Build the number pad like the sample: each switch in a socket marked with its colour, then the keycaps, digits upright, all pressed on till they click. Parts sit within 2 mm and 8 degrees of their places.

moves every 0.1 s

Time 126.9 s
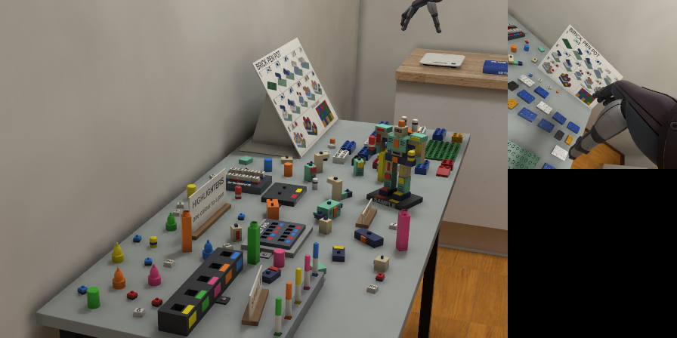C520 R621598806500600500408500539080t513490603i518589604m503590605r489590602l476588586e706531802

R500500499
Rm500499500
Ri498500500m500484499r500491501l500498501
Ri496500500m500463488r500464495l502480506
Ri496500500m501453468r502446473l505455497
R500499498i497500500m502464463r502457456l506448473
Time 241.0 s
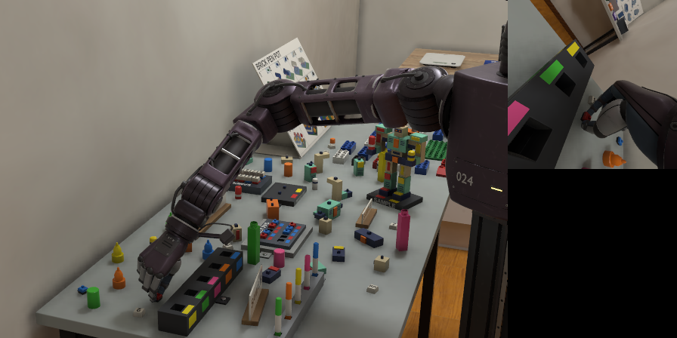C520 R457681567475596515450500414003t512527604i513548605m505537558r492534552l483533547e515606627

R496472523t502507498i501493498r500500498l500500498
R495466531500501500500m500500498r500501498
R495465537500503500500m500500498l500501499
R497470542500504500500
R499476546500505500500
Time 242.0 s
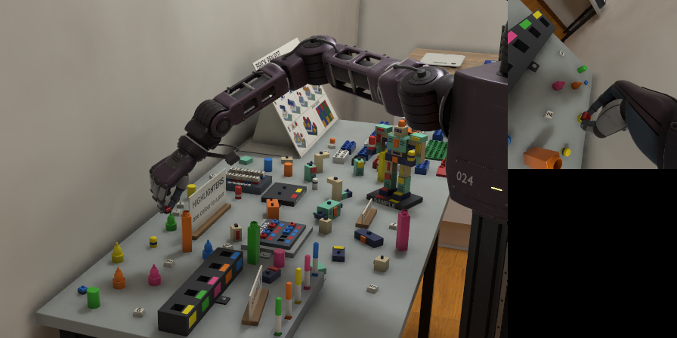C520 R459654612479596520430499429004t513527604i513549606m505537555r492535549l482534545e536588649

R526485541500521500500e534484519
R531490538500523500500t501509498i502490497r500501499l500501499e535486517
R536498533500525500500t501510497i502489496m500500499e535491515
R540508527500527499500t501512497i502487496r500501499e531498512
R541516522500528499500t501514496i502486495m500500499r500501499e527505510
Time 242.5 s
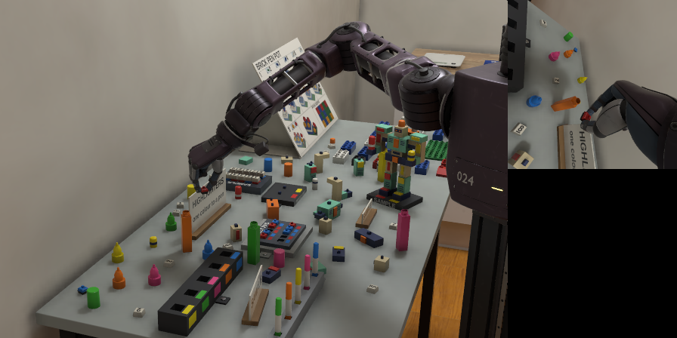C520 R477653630490596527406500466004t513526604i513548606m505537554r492536548l482535544e554582658

R542522518500528500500t501515495i502485494m500500499l500500499e525510509
R543524514500527500500t502516495e520514506
R544525510500527499500i503485494
R544525507500527499500r499500499
R544527506500527500500
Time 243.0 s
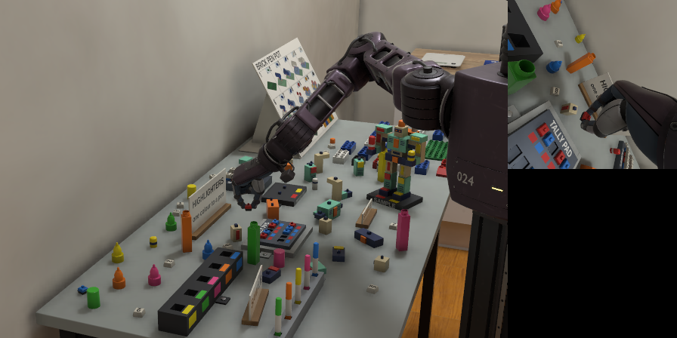C520 R501666637504596529401499515003t513527605i515548606m505537553r491536547l482535543e565589662

R538526504500523500500
R528522502500517500500e491505498
R517515500500510499500t502513496i501487495e488500497
R507507499500505499500t502509497i500491497
Rt501507498i499493498
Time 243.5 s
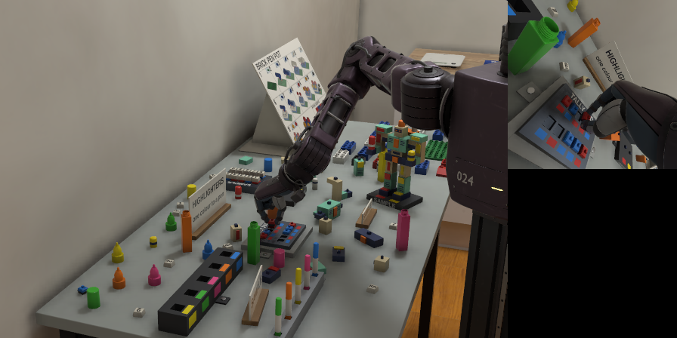C520 R511674638510596527407499537004t513526605i514548606m505537553r491536547l481535543e563591661

Rm500500501r500500501l501500501
hold
Ri501492497
hold
R499500498
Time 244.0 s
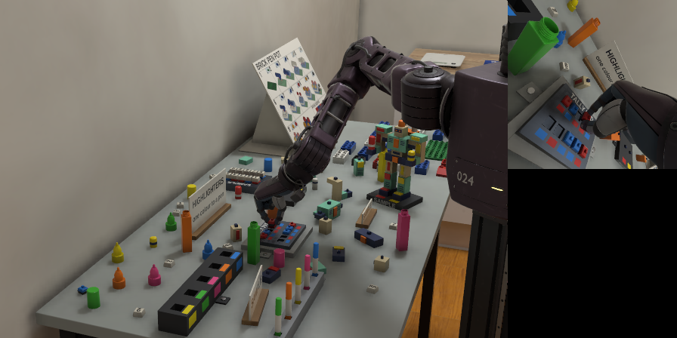C520 R511674638510596527407500537004t513526605i513549606m505537554r491536548l482535544e563591661

hold
hold
hold
R498502501499498500500
R495504503498496500500
hold
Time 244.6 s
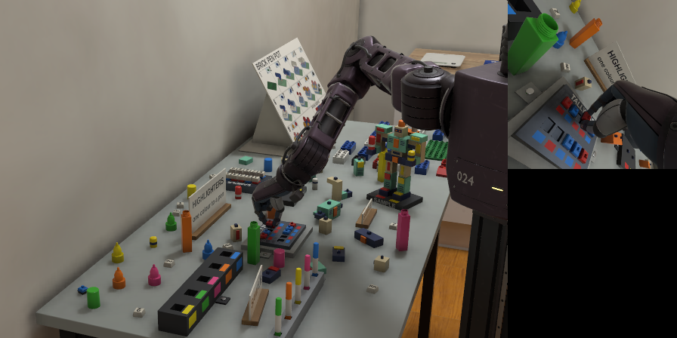C520 R510675639509596526406500533004t513526605i513549606m505537554r491536548l482535544e563591661

hold
R500500499
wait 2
R500504498
R500508498501499501500
hold
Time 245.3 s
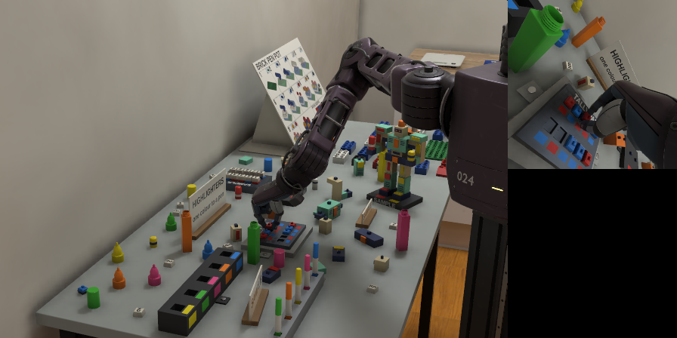C520 R510678639508596526405499532004t513526605i513549606m505537554r491536548l482535544e562592661

R500502499500500500500
hold
hold
Rt500506498i501494498
R500500500501501499500t500502500i500498500
Rt500499500i500501500
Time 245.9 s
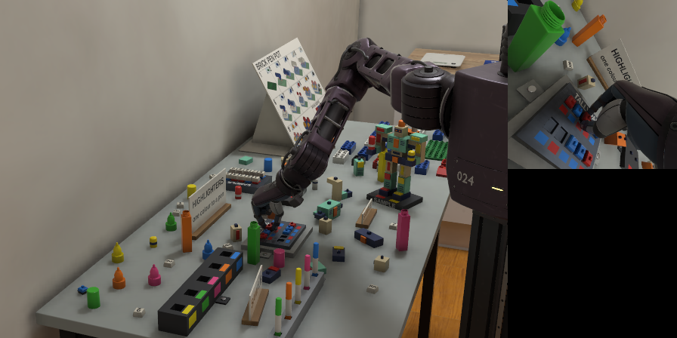C520 R510678639510596526406500533005t513525605i513549606m505537554r491536548l482535544e561592661

R500500499t500497500i499503500
Rt500495500i499505500
Rt500492499i499511499m500500502r500500501l500499503
Rt500496500i500511499m500498504r501497503
R500498499t500499500m500498504r500499503
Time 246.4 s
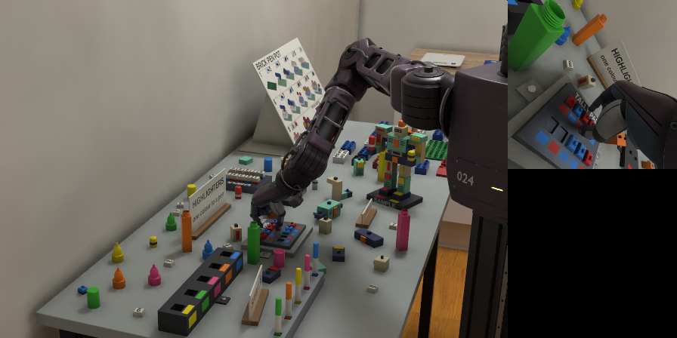C520 R510678639510596526406500534016t513519604i512558605m505537556r491535549l482534546e561592661

R500491499i500501500m500498504l501498503
R501485499499500500500i500498500m500501504r500500502
R505488498493501499500t500501500m500501504
R508495497487502497500m500501502r500500502l500500501
R509498497484503496500r500500502
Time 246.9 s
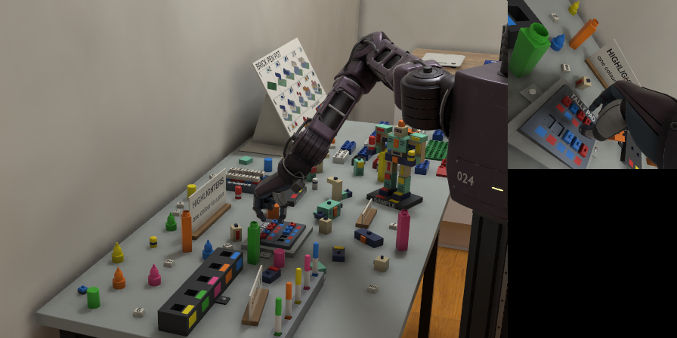C520 R512674638513598514407507535015t513520605i513559605m505536562r492534553l482532549e567589662

R508499497485503496500
R505499498490502498500r500500502l500501501
R502499498
Rm500500501
hold
hold
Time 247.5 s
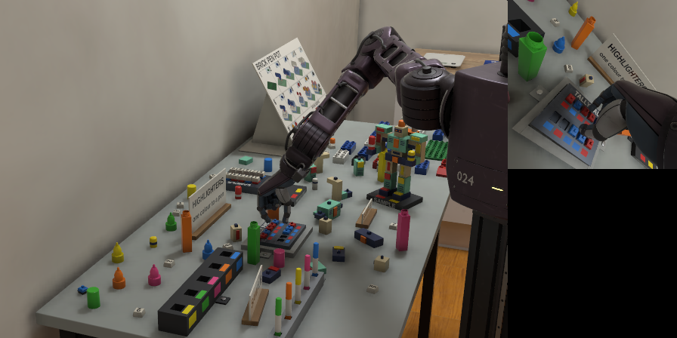C520 R514673638515599502408514536015t513520605i513559605m505536562r492534555l482533550e572586663

R500503499
R500506499
R500508499
R500509499
R501512499i500500501
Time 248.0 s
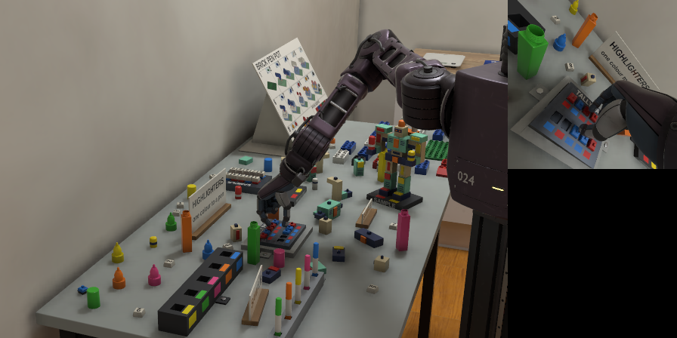C520 R514676638515599502408513536014t513520605i513557604m505536563r492534555l482533550e571588662

R501514499499501499500
R502512499i500501502
Ri500503502
Ri500504503
Ri500505503
R503510498i500506503
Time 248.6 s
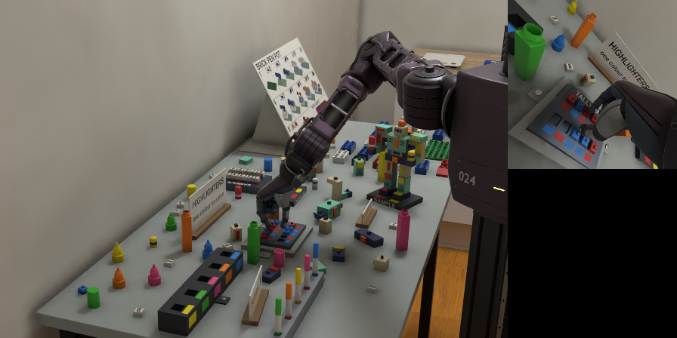C520 R513676638513599502408511537013t513520605i513555605m506536563r492534555l482533550e571589663

R502502499i500507502
R499493498500500498500
R489486492502500505500i500506501e502504500
R478481484505500511500i500501500
R468477478503500510500i500497499
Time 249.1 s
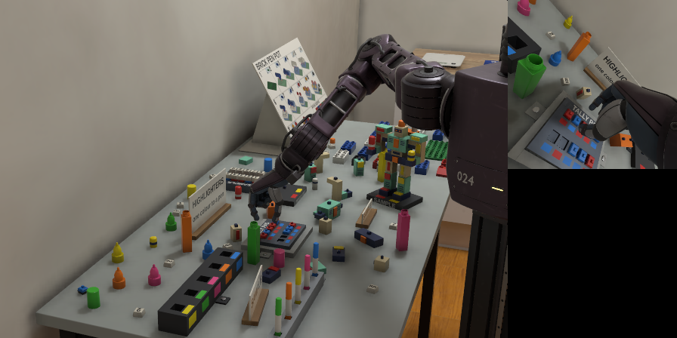C520 R509671635506600505407504537016t513520605i513562607m505536563r492534555l482533550e571590663

R459476474
R455475472499501501500
R455476472498502501500e461507489
R456475473498503501500
R456476473497503502500
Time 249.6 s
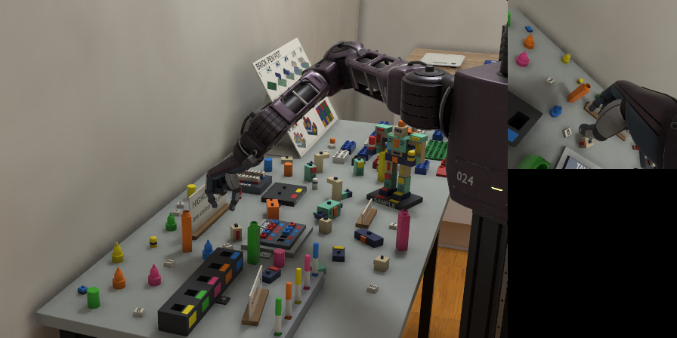C520 R483657620502600503408501540015t513520605i513559606m505536563r492534555l482533550e552592658

R455481472496503502500
R454486472496504502500
R452491471496505503500
R452494471495505504500
R452495470494506504500
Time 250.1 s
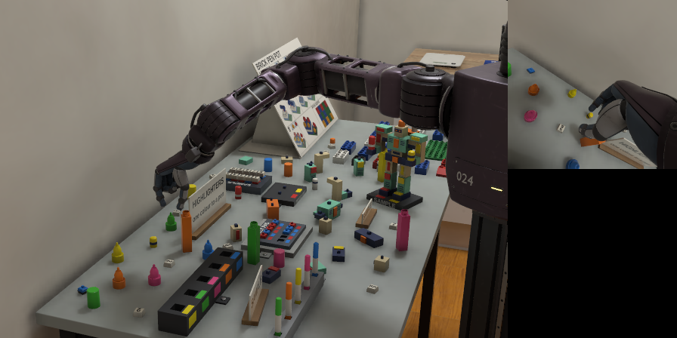C520 R461652607498600495411501546015t513520605i513559606m505536563r492534555l482533550e530593645

R453496471493506504500
R452497471493507505500
R452498472493507506500e469499463
R453500472492508507500
R454500473492509507500
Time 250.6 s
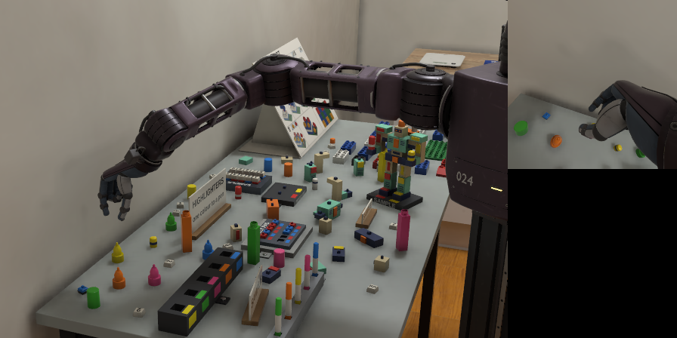C520 R435650591489598482418501557015t513520605i513559606m505536563r492534555l482533550e513593626

R463502478493507506500
R474502484495505505500
R487502493
R496500498500501502500
hold
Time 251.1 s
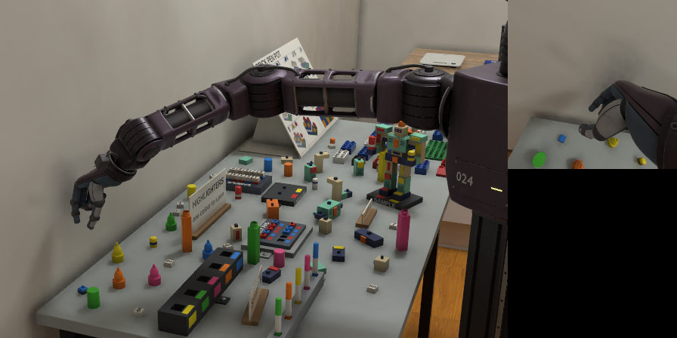C520 R422651584481595476423501563015t513520605i513559606m505536563r492534555l482533550e507595613

hold
hold
R502500500
R502502500
R502508500e500507500
R501515500e499514499
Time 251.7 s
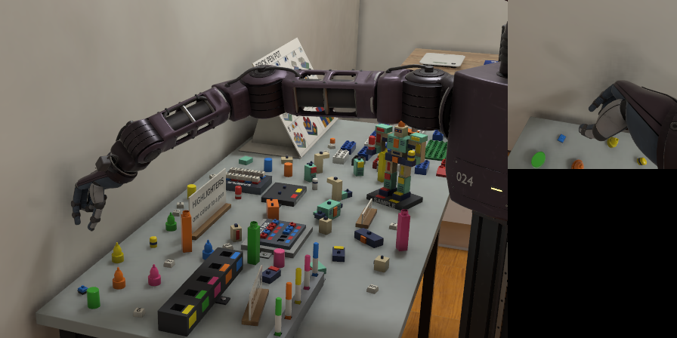C520 R422653584481595477423500563015t513520605i513559606m505536563r492534555l482533550e507596613

R501522500e499522499
R501525499e500524499
R501521500e499521499
R501519500e499520499
R501518500e500521500
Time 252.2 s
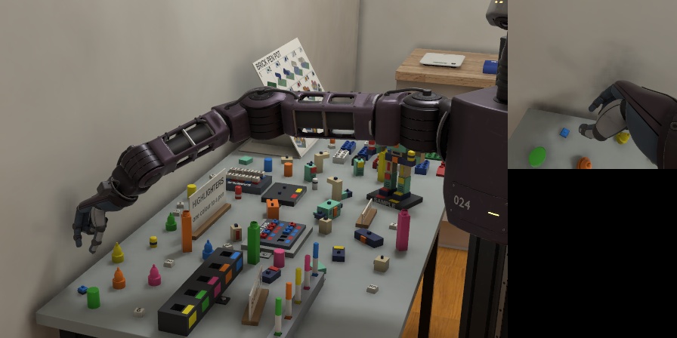C520 R422665584481595476423500563015t513520605i513559606m505536563r492534555l482533550e507607613

R501518500e500521500
R501514500e500519501
R501507500e499512500
hold
R502498499
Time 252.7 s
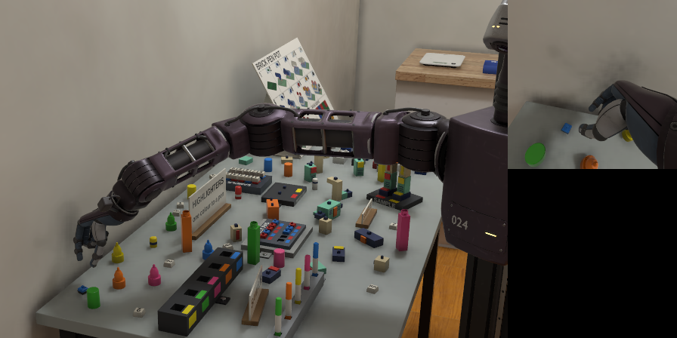C520 R422671584481595476423500563015t513520605i513559606m505536563r492534555l482533550e507615613

hold
hold
R501505500
R501510500
R501512500
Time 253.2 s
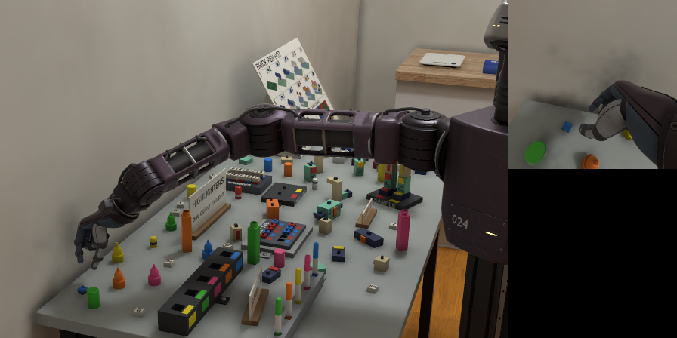C520 R422672584481595476423500563015t513520605i513559606m505536563r492534555l482533550e507615613

R502509501
R502505500
R502501500499500500500
hold
R501499500
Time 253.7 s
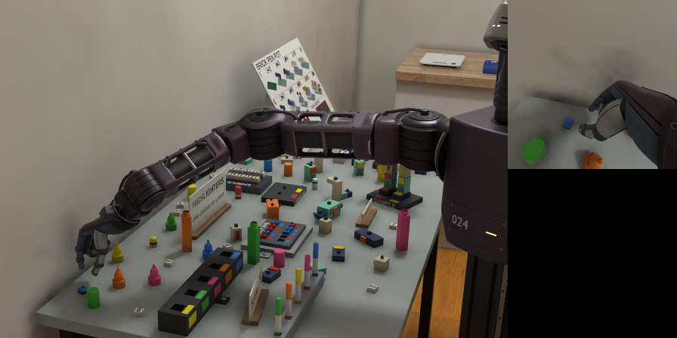C520 R422676584481595476423501563015t513520605i513559606m505536563r492534555l482533550e507617613

R501500498
R500502492501500501500
R500504486501499501500
R500507486
R499510489
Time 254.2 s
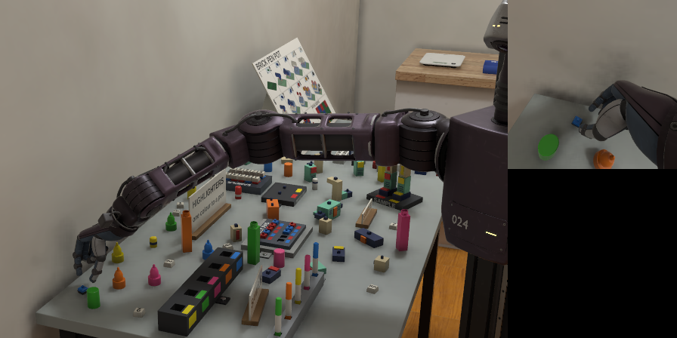C520 R422678580480595476422500563015t513520605i513559606m505536563r492534555l482533550e506618609

R498512494
R499513495
R500508497
R500504498
hold
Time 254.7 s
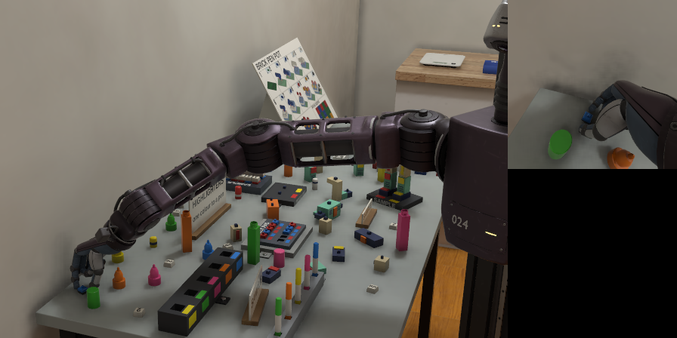C520 R421683578480595476422500563015t513520605i513559606m505536563r492534555l482533550e505621605

R501500500
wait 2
Rt500505500i500494500
hold
Rt500505500i500494500
Rt500505500i501494500
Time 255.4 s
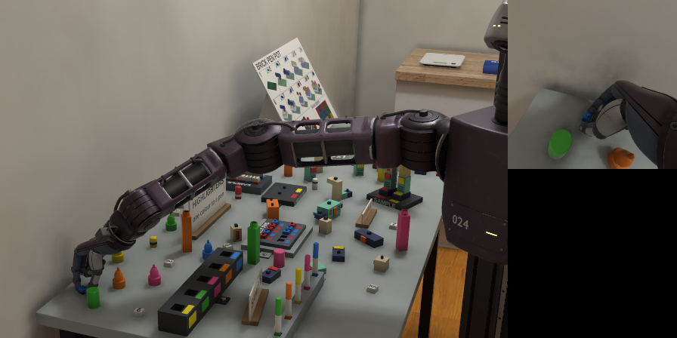C520 R421683578480595476422500563009t513523605i513553606m505536563r492534555l482533550e505621605

Rt499505500i500494500
Rt499506500i500494500
Rt499504499i500496499
Rt500509497i502491497m500500498r500500499l500500499
Rt501515495i503486494m500500497r500500497l501500498
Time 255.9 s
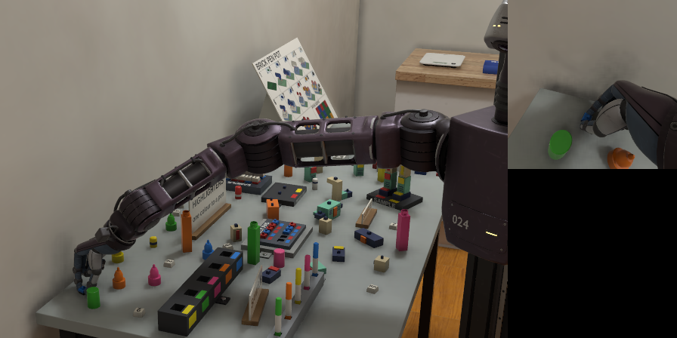C520 R421683578480595476422500563004t513526605i514548606m506536562r492534555l482533550e505621605

Rt501517494i503485494
R501498500m500500497l501500498
R502495501m500500497r500500498l501500498
R502486500t501513496i500488495r500500498
R503474499t502508498i499492497m500500497r500500498l500500498
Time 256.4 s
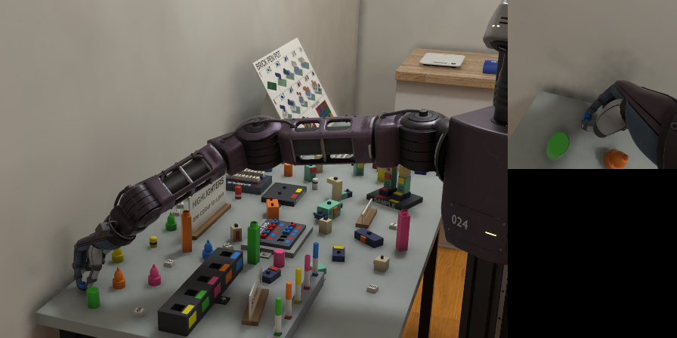C520 R421679578480595476422500563003t512527604i513548606m506536557r492534551l483533546e505620606

R510468493500495500500t503506498i500494497r500500498l500500498
R521468484500487500500m500500498r500500498
R531471476500480500500t501508498i501493498m500501498r500501498l500501499e510485528
R537476472500476500500t500510497i501492497e510487527
R540480469500475500500t500511497i502490497l500501499
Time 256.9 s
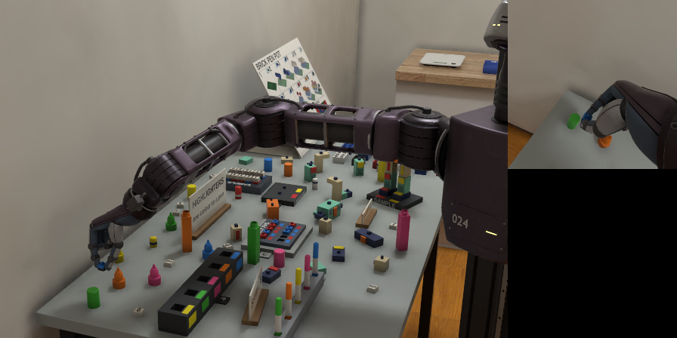C520 R434665567488595472407499537004t514527604i513549605m506537554r492535549l482534544e509612618

R541482468500474499500t500512496i502488495m500501499r500501499
R541481468500474499500t501514496i502487495l500501499
R540482468500474500500t501515495i502485494m500500499r499501499
R537486471500476500500t502515495l500501499
R529491476500481499500
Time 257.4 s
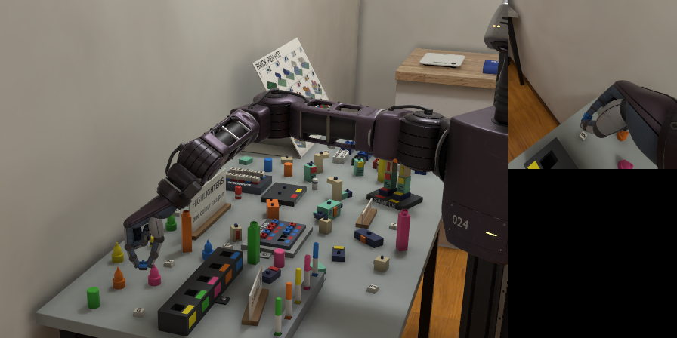C520 R453657553500595470400499497004t513527604i513548605m506538553r491536548l482535543e512610625

R519495484500488499500
R509497492500494499500t501513496i502488496r500500499
R503499498t501508498i501493498
Rt501506498i501494498
Rm500500501r500500501l500499501
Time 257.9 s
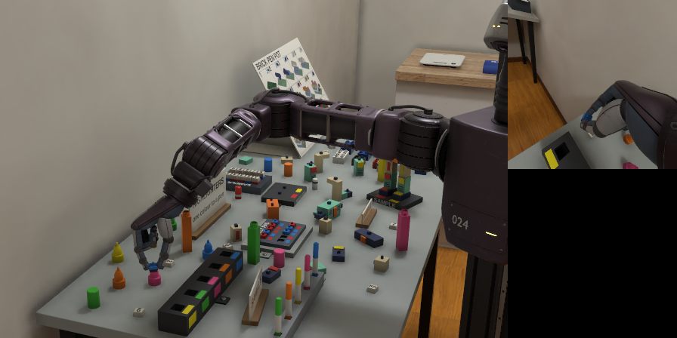C520 R458655549504595470401500486004t514527604i513549605m506538553r491536547l482535543e513610625

hold
Rt500507498
R502500500
hold
R501499500
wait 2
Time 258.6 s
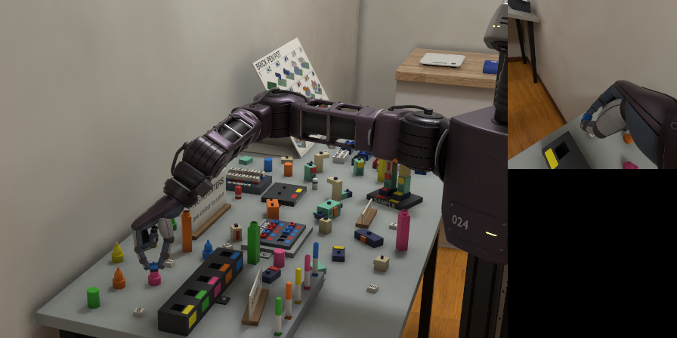C520 R458656549504595470401500486004t513526604i513549605m506538554r491536548l481534544e513610625

hold
B499502494
B498504484
B497508472
B495511461
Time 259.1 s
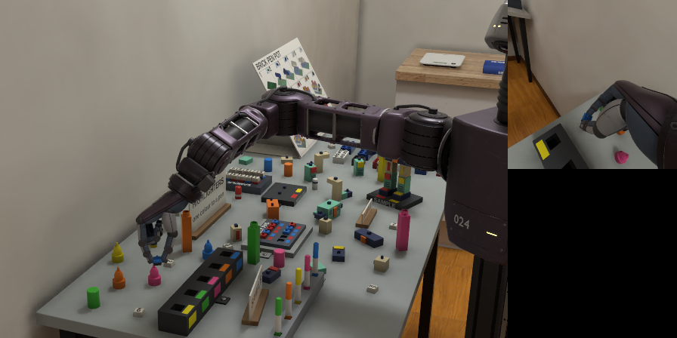C520 R459656557503595470400500492004t513526604i513549605m506538554r491536548l481534544e517610629

B494513451
B493515442
B493518435
B492520429
B492521425
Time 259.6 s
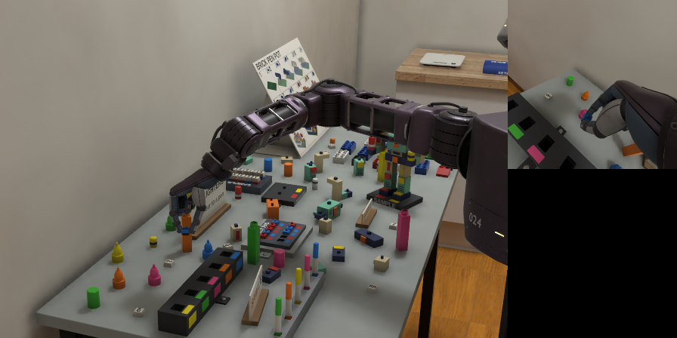C520 R471656590495595470401500516004t513526604i513549605m506538554r491536548l481534544e542610645

B492521422
B492521422
B492521423
B492521425
B492519429
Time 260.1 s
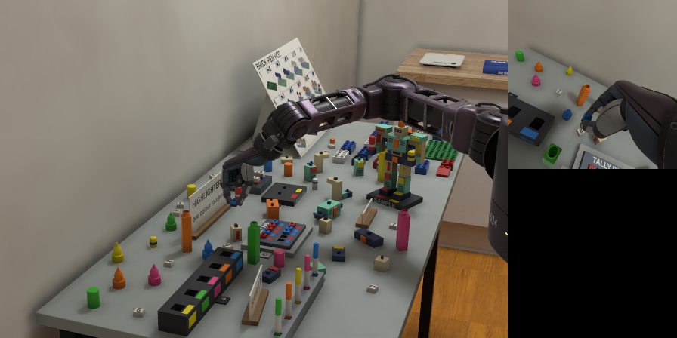C520 R494655624487595472410500543004t513526604i513549605m506538554r491536548l481534544e578610657

B493517435
B494515443
B495513453
B495510463
B497507474
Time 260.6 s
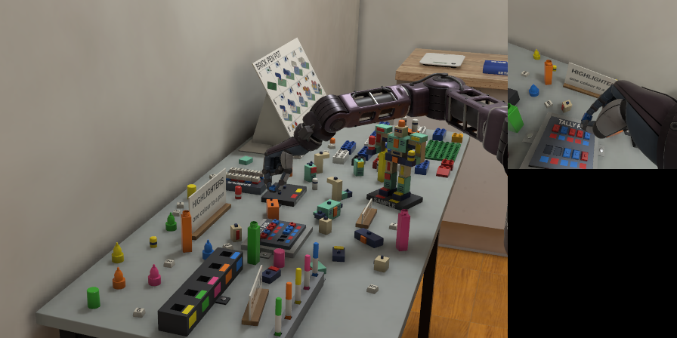C520 R514655642482595475419500559004t513526604i513549605m506538554r491536548l481534544e604610658

B498504486
hold
hold
hold
hold
hold
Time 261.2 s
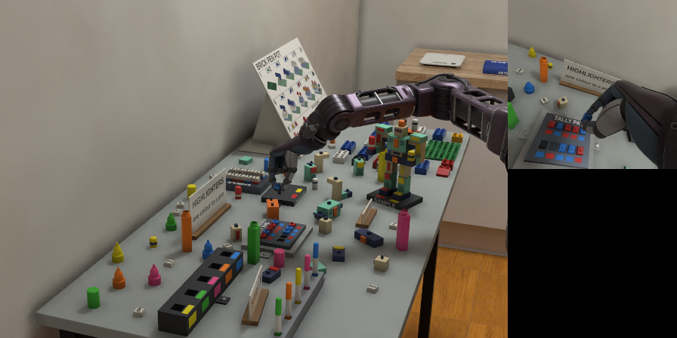C520 R515656643482595476420500560004t513526604i513549605m506538554r491536548l481534544e608610658

R501509488500495500500
R502520478500489500500
R503532470500485500500
R503537468500485500500
R503533473500487500500
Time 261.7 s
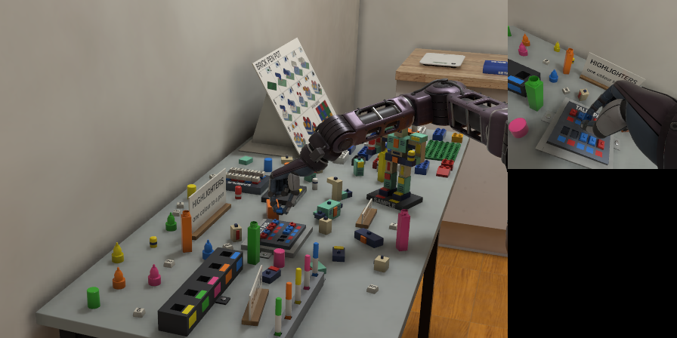C520 R516667632487595473410500544004t513526604i513549605m506538554r491536548l481534544e605613658

R503525480499491500500
R502513490499495500500
R501504496
hold
hold
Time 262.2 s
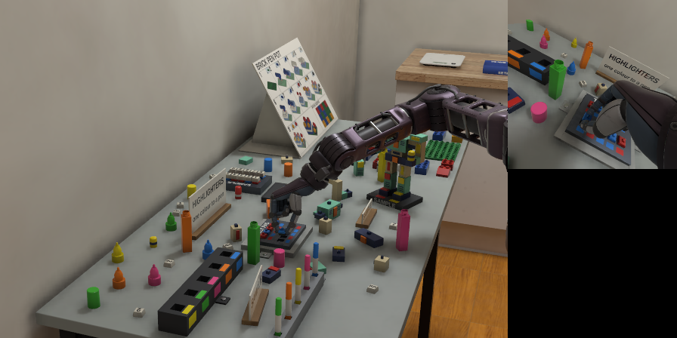C520 R517674627489595471407501536004t513526604i513549605m506538554r491536548l481534544e604616657

hold
hold
R500499500
hold
hold
R500499499
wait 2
R499504499500500501500
R498508499499499501500
R499509500
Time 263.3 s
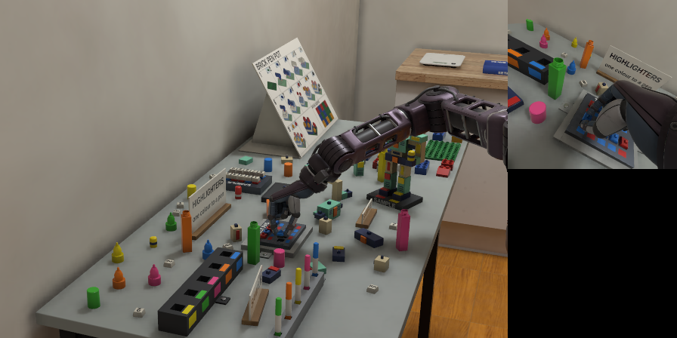C520 R516676627489595470406500535004t513526604i513549605m506538554r491536548l481534544e603616657

R500506499500500501500
hold
R500500499
hold
hold
R501500499t501505499i501495499m500500501
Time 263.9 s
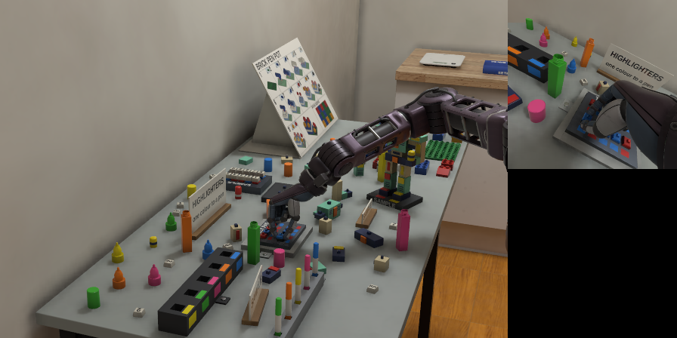C520 R516678627488595470407499536004t513526604i513549605m506538554r491536548l481534544e603617657

R501501499499499499500t500502500i500498500m500500501
Rt500499500i500501500m500500499
Rt500497500i500503500m500500499
Rt500495500i500505500
Rt500493500i500509500m500500503r500500501l500499503
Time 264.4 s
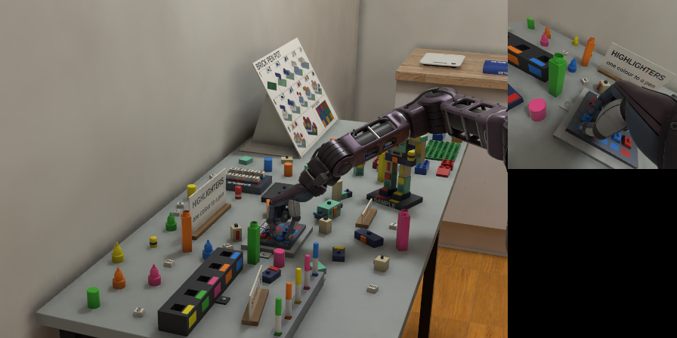C520 R516678627489594469406501535009t513523605i513552606m506538554r491536548l481534544e603617657

Rt499497500i499507500m500499506r500497503
R500498499i499504500m500500504r500497504
R500491499m499500505l501499503
R501484498502500499500m499500502
R504487496508500493500r500500502
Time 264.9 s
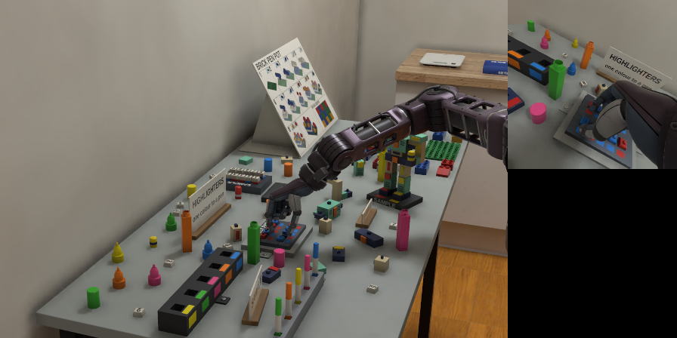C520 R516674627491595471406501535015t512520605i512559606m505537560r491533552l482532548e603616657

R506494494514499487500m500500502l501500501e483489495
R507498492517499484500l500500501
R507498493517499484500r500500501
R505499495511499490500m500500501r500501501l500500501
R502499498504500496500
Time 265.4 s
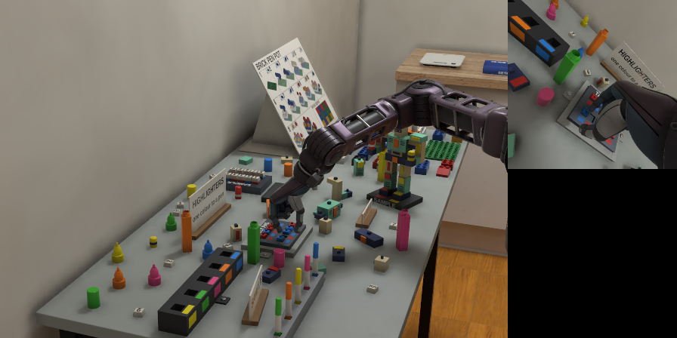C520 R520673625513599495407514535015t512520605i512559606m505537562r491533554l482532550e594612653

Rr500501501
hold
hold
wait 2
R501501498
hold
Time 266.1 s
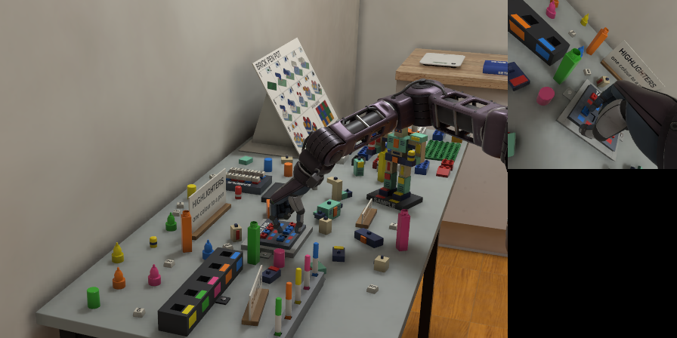C520 R520674625513599495408514536015t512520605i512559606m505537562r491534555l482532550e593612653

hold
hold
R500501500
R500503500
R500507500
R500510500
